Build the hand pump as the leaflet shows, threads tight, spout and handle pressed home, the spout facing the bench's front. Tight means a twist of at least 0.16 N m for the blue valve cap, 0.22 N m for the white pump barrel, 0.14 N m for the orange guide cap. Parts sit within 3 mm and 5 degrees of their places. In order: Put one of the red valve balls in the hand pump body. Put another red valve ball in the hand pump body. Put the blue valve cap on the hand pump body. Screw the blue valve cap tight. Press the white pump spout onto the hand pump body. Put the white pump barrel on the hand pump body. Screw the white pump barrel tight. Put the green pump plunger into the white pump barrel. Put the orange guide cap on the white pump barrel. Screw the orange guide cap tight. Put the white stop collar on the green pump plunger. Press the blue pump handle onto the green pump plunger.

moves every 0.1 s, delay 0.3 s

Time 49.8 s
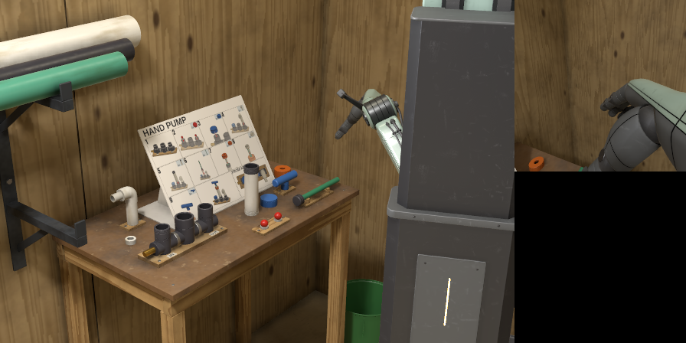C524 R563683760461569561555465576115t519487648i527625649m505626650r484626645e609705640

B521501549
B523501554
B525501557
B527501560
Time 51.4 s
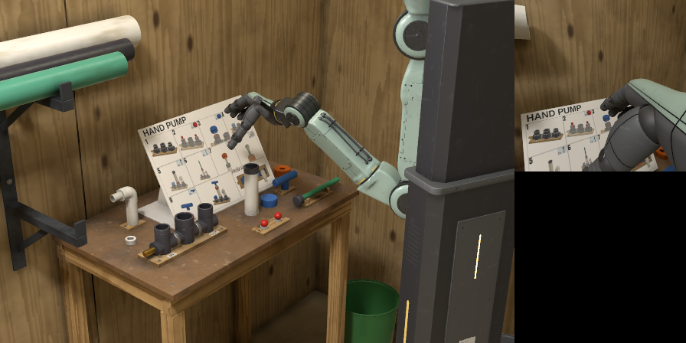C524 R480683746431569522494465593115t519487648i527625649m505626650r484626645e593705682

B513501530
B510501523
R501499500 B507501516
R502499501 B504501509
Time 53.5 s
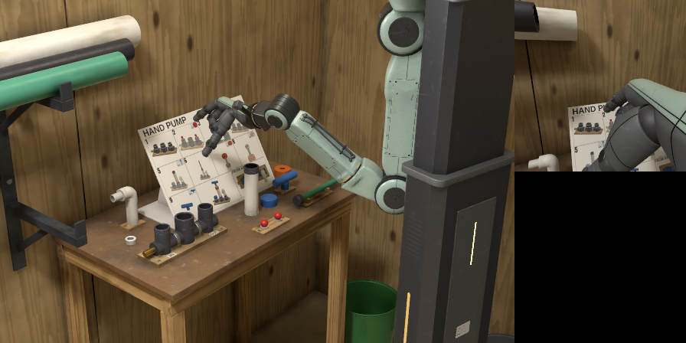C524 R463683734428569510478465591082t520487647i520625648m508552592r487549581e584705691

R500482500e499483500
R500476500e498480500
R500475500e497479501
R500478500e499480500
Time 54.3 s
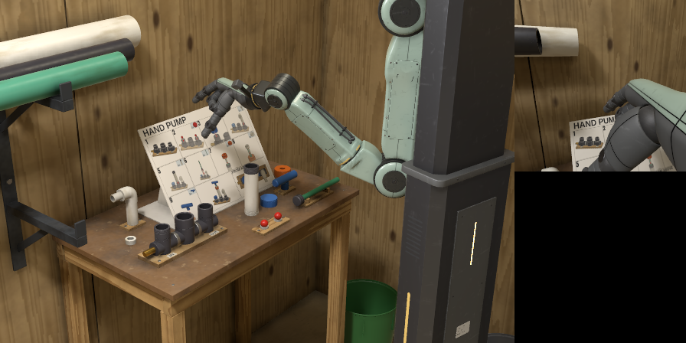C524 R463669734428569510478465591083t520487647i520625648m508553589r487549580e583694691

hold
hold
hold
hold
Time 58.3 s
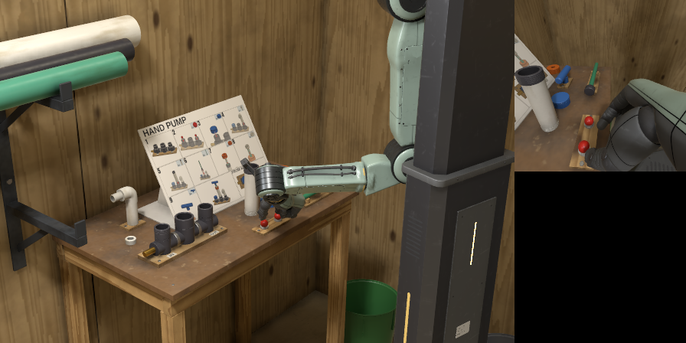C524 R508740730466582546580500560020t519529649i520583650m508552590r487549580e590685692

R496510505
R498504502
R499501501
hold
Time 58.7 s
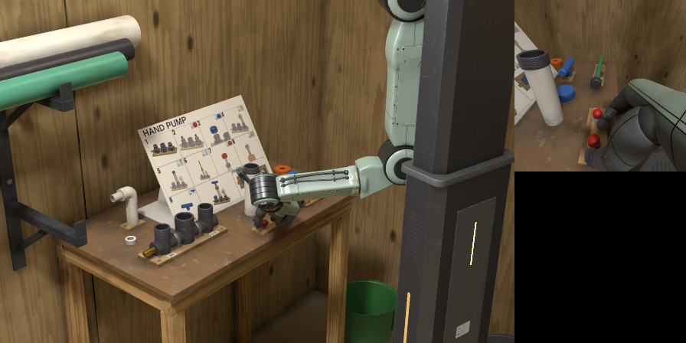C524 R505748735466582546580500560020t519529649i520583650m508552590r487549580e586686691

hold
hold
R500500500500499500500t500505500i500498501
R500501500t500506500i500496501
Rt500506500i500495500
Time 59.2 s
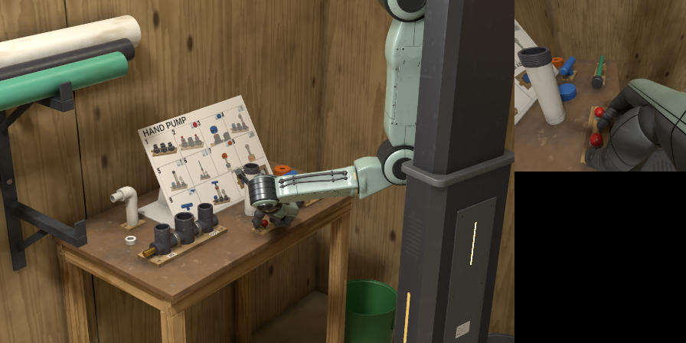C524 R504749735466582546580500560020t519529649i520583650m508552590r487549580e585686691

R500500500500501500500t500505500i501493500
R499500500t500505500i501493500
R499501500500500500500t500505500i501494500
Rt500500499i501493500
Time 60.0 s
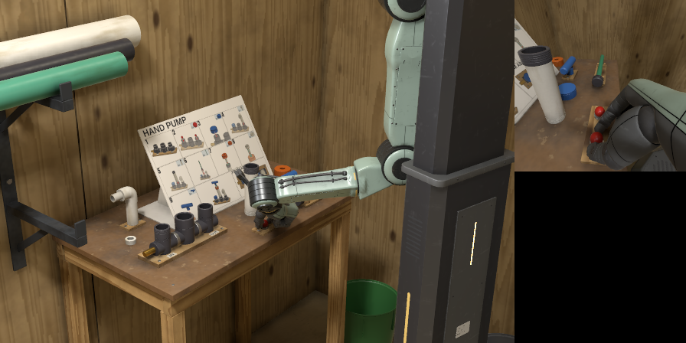C524 R504749735466582546580500560008t519537649i521574651m508552590r487549580e585686691

R499495500m500500496r500500496
R498487499m500500496
R495480497500499500500m500500496r500500497
R485474493501498500500m500500496r500500497
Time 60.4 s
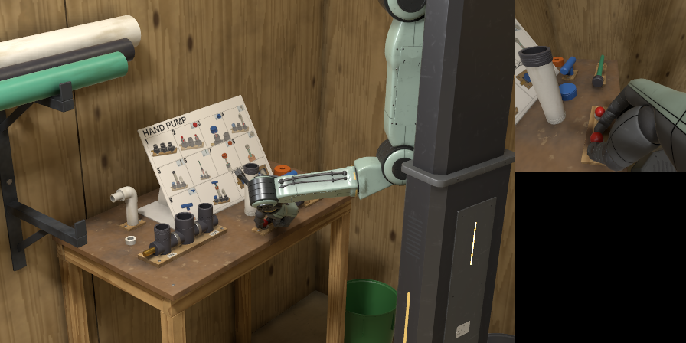C524 R504749735466582546580500560005t519538649i521573650m508552586r487549576e585686691

R476470489502497501500
R467471484502496501500m500500496r500501497
R462476481501495500500
R459479479501494501500t502513496m500501497r499501497
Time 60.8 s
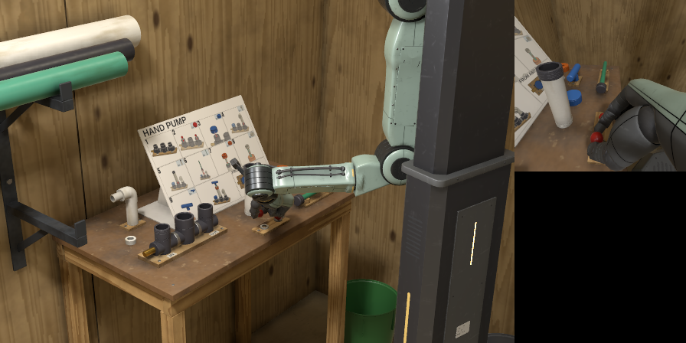C524 R499739733464581546578500562006t519538649i521574650m508552581r487549572e584686691

R458482478501494501500
R458485478501493501500
R458488477501493501500m500501499r500502499
R457491477501492502500
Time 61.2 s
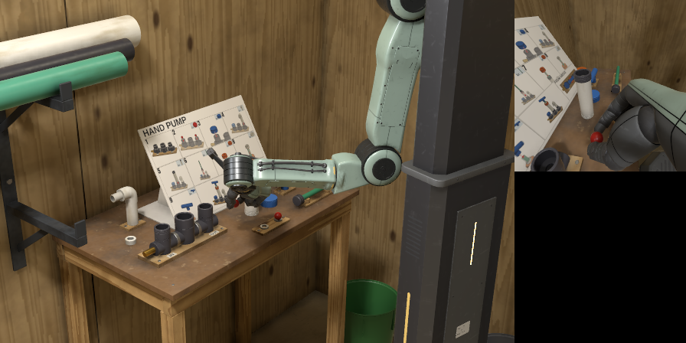C524 R482728724460580544573499568006t519538648i521574650m508553577r487550569e572685690

R456494477501491502500
R456498477500490502500
R457501477500490502500
R460507479500490502500
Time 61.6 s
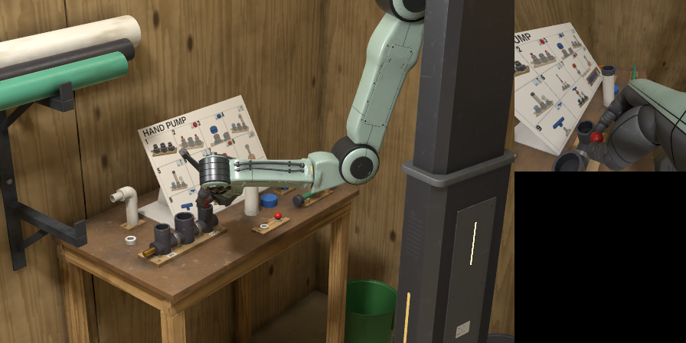C524 R463723714454578541565499576006t519538648i521574650m508554576r486552567e557683685

R465512482500490501500
R476514488500493501500
R488514494499496501500
R496510498499497501500
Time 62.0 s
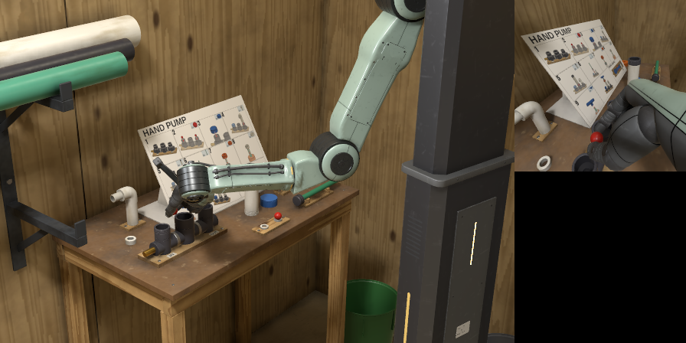C524 R443725704447577535553499585006t519538648i521574650m508554576r486552567e544678680

R499505500
hold
R501501500
hold
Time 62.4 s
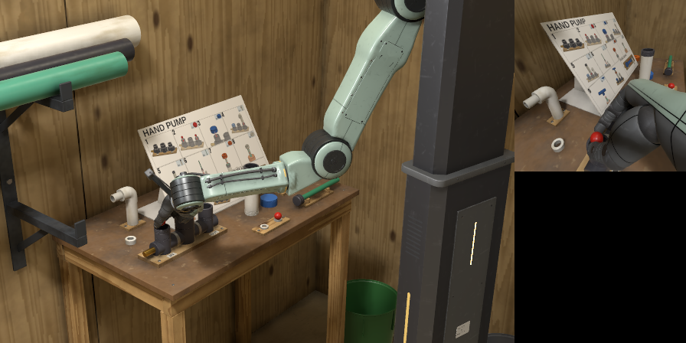C524 R438730701444577531548500588006t519538648i521574650m508554576r486552567e540676678

hold
Rt502509498i501490497
R500500500500501500500t500503499i500497499
Rt500499500i500501500
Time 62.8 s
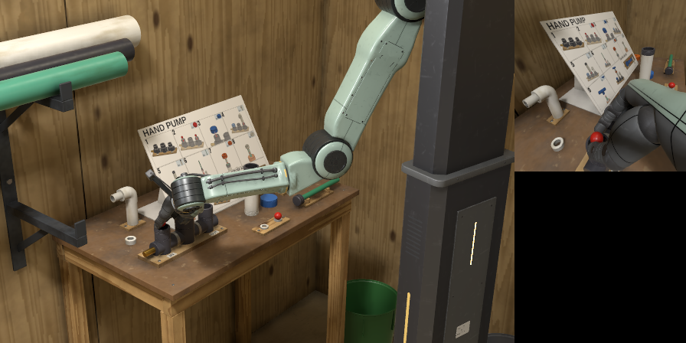C524 R438730701444577531548500588006t519538648i521574650m508554576r486552567e540676679

R500500500500500500500
R500500500i500501500
R500499500t500499500
R502497499t500497500i500503500
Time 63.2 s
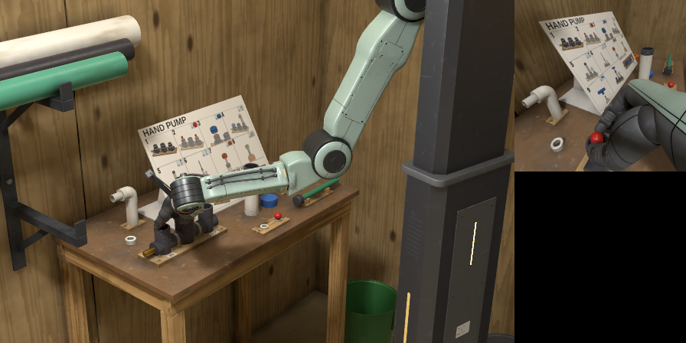C524 R438730701444577531549500587009t519537649i521575650m508554576r486552567e539676678

R504493498t500493500i499507500m500499503r500498503
R508486496i499506500m500497505r500497507
R511480495t500497500m500499509r500497508
R510482495m500501506r500498507
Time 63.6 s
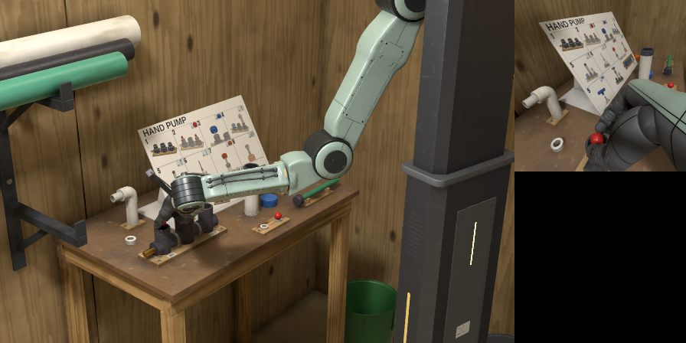C524 R439729700444577531549500587012t519535649i521577650m508554576r486552567e540676678

R506488497m500500504r500500505
R502494499m500500503r500500504
Rm500500503
R500500500i500499499m500500503
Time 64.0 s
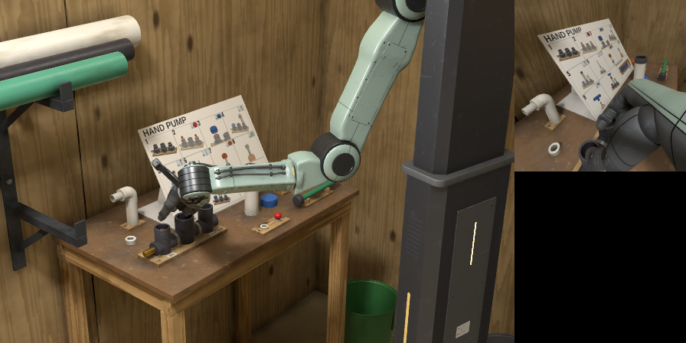C524 R443722698444577531548500588018t519530649i520583651m508553584r486548577e544678679

Rm500500503
R501499500t500499500i499501500
R504498502t500498500
R509496505501501501500
R519494509501503502500
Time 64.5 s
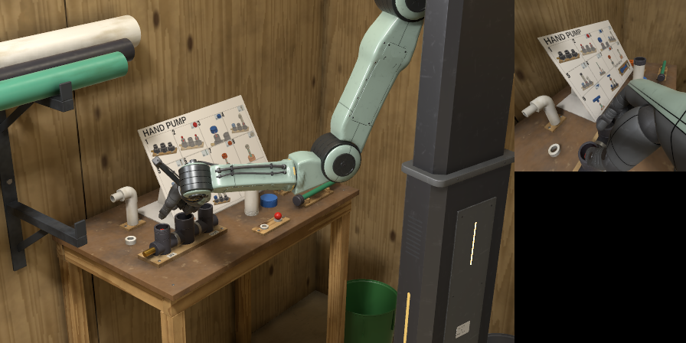C524 R443721698444577531549500587017t519530649i520582650m508552588r486548580e545678679

R529494513501504503500
R538497518501506503500
R543501521501507503500
R544505522501508503500
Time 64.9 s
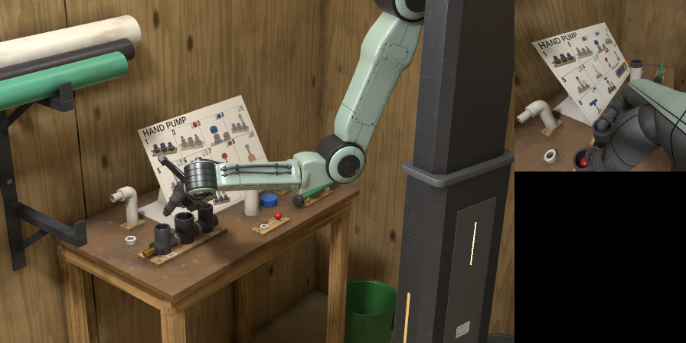C524 R447719700443575533550500586020t519528649i520584650m508552589r486548580e549680680

R543509521501509502500
R543511521500509501500
R542512522500509500500
R542512522499510499500
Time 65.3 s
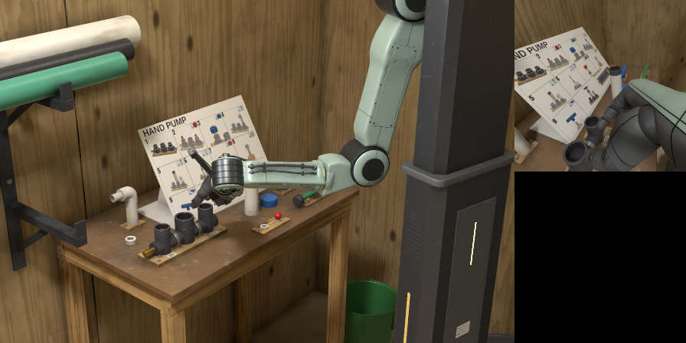C524 R466719709443572539558502581020t519528649i520584650m508552589r486548580e565684686

R542513522498511499500
R540514522497512498500
R539514523497512497500
R539515524497512496500
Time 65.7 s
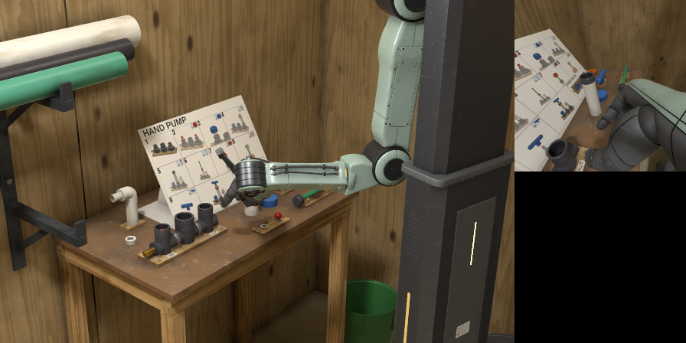C524 R485724719449573546569503572020t519528649i520584650m508552589r486548580e578686690

R538515524497513495500
R533514522496513495500
R526513519496511495500
R517510514498508496500
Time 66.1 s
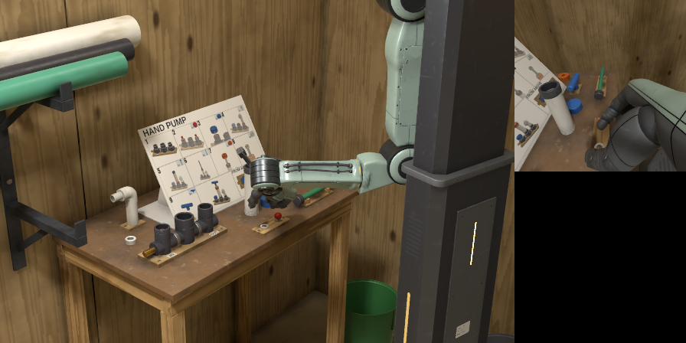C524 R504731730460577551581504558020t519528649i520584650m508552589r486548580e588686692

R510507509499505498500
hold
R501501501
R500500500
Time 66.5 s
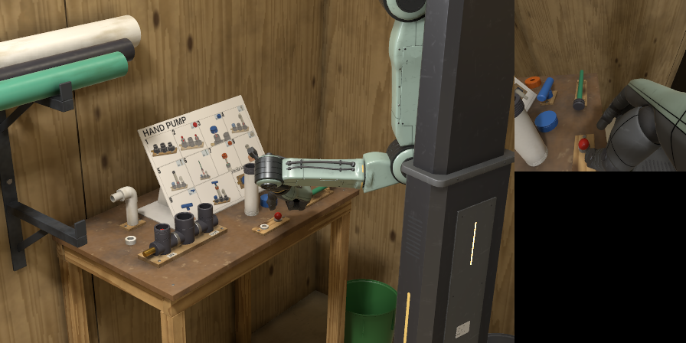C524 R516737738474581552590501544020t519528649i520584650m508552589r486548580e591685691

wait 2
R499503502
R497508505
R495514509
R494519511
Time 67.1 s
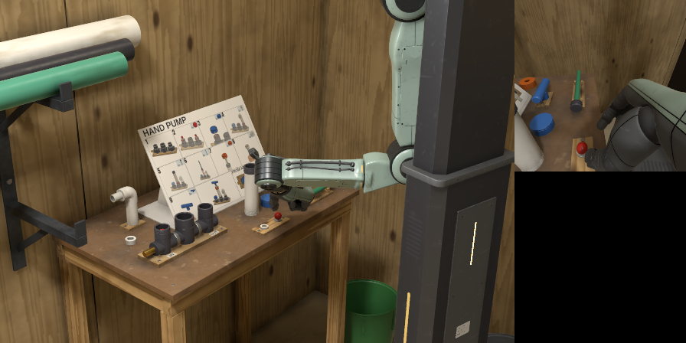C524 R517738739475582552590500543020t519528649i520584650m508552589r486548580e591685691

R495518511500500499500
R496515510
R497510506
R499505503
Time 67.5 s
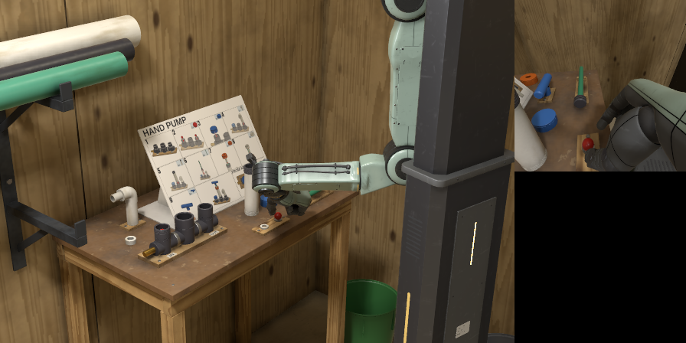C524 R515744743475582552590500543020t519528649i520584650m508552589r486548580e588686691

hold
hold
R500500500
hold
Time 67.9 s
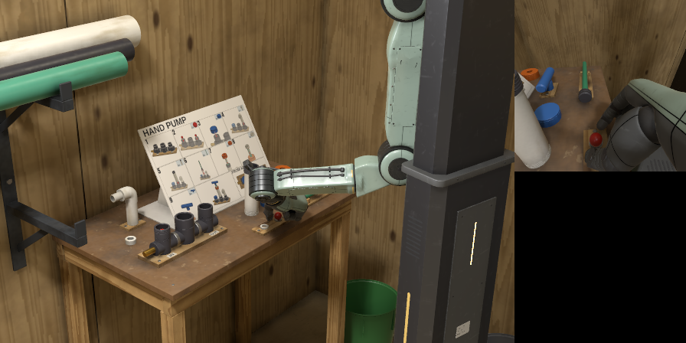C524 R514749746476582552590500543020t519528649i520584650m508552589r486548580e585686691

Rt500502500i500497500
Rt501505500i501494500
Rt500505500i501493500
R500501500t500505500i501493500
R500501500500501500500t500504500i501494500
Rt500504500i501494500
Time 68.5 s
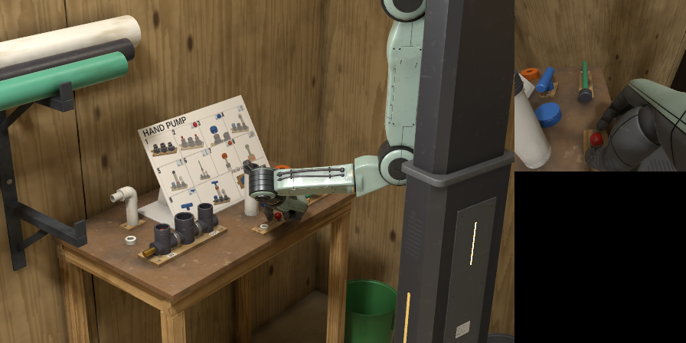C524 R514749746476582552590500543017t519530649i520581650m508552589r486548580e585686691

R500501501t500504500i501494500
Rt500501500i500496499
Rt501506498i501492497m500500498r500500498
R499501500t501511497i501488496m500499496r500500496
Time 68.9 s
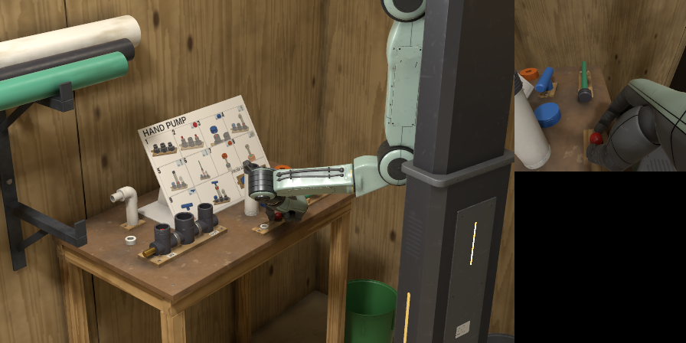C524 R514749746476582552591500542008t520535649i521574651m508552589r486548580e584686691

R499500500t501513496i502487496
R499498500m500500496r500500496
R499495500500499500500m500500496r500500497
R499487500500498500500m500500496r500500497
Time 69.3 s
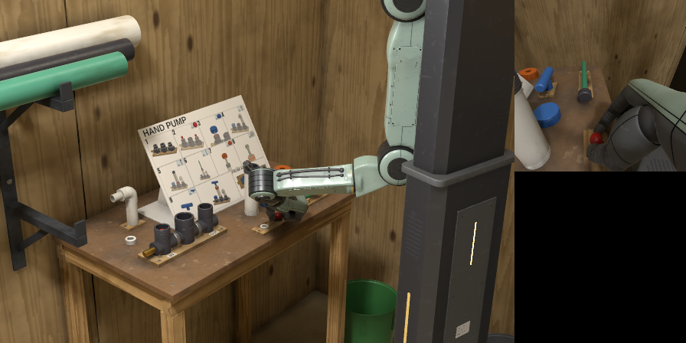C524 R514749746476582552591500542007t520536648i521572650m508552587r486548578e584686691

R498480498501496501500m500500496r500501497
R491472496501492501500
R484467494502488501500m500500496r500501497
R476466492502485501500
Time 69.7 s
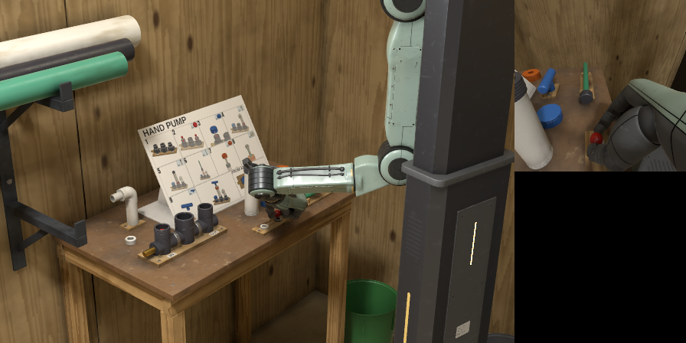C524 R514746746476582552590500543006t519536648i521572650m508552582r486548573e585686691

R470468490502483501500m500501497r500501497
R466472490502483502500
R463477491502483502500
R460482491502482501500t502512497m500501499r500502499
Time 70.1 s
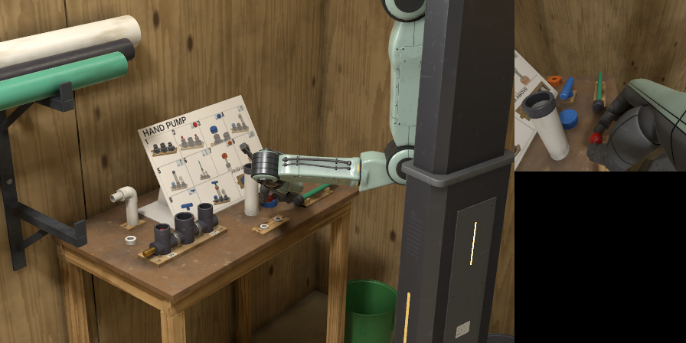C524 R507733744466581548581500558006t519536648i521572650m509552578r486550570e589686691

R459488490501482501500
R457496489501482502500
R458504489501482502500
R462512490500483502500
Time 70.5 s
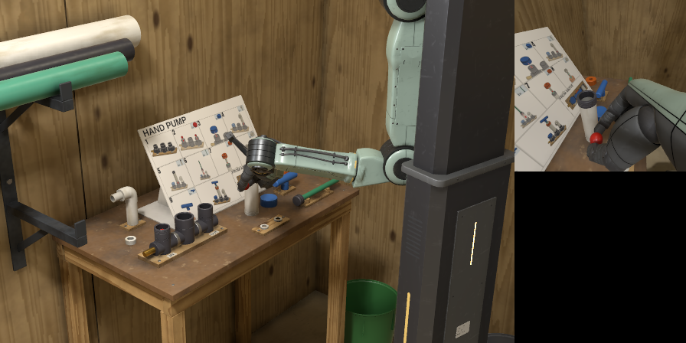C524 R490722739453579539563499578007t519536648i521572650m509553576r486551568e586686691

R469518491500485502500
R479519493500489502500
R489517496499493501500
R497512499
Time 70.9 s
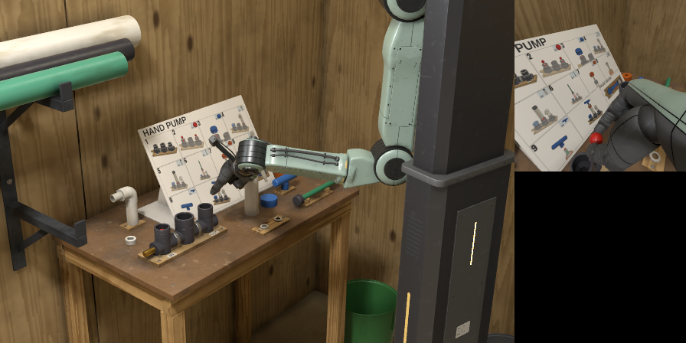C524 R471723734443578526540499592007t520536648i521572650m509554576r486552567e580686691

R500506500500499500500
hold
R501501500
hold
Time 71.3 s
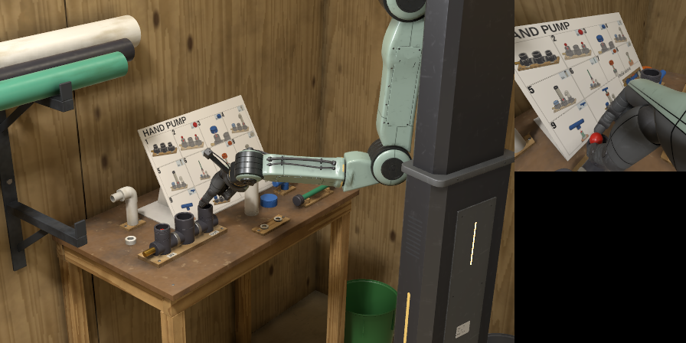C524 R464730731439577519529500596007t520536648i521572650m509554576r486552567e579686691

hold
Rt501509498i501491497
Rt500503499i500497499
Rt500499500i500501500
hold
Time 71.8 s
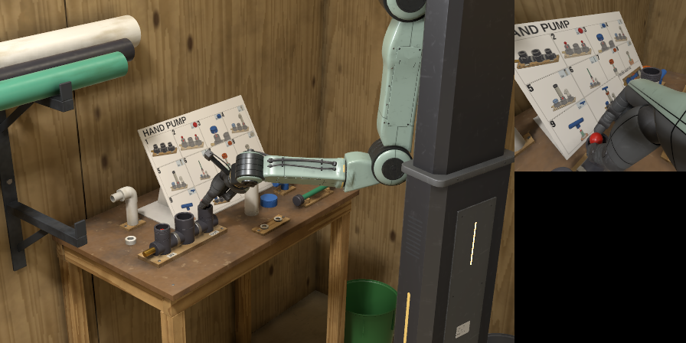C524 R464730731439577519529500596007t520536648i521572650m509554576r486552567e580686691

R499500499t500499500i500501500
hold
R501498500t500497500i499503500
R503495500t500494500i499508500m500499503r500498503
R505488499m500500505r500497507
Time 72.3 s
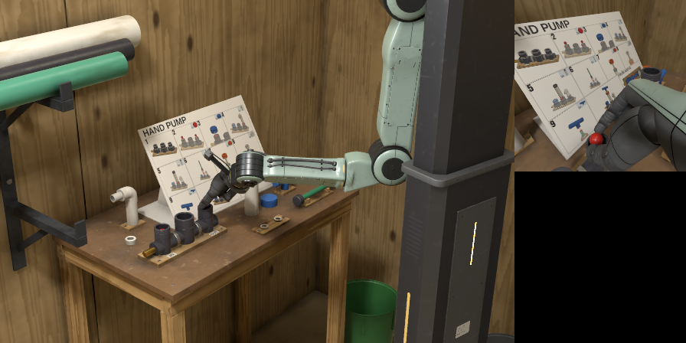C524 R464730731439577519529500596010t519534648i521574651m509554576r486552567e579686691

R507481498t500497500m500497507r500497508
R509476497t501500500m499499508r500498508
R509475497t500502500m499500505
R507481498m500501505r500500504
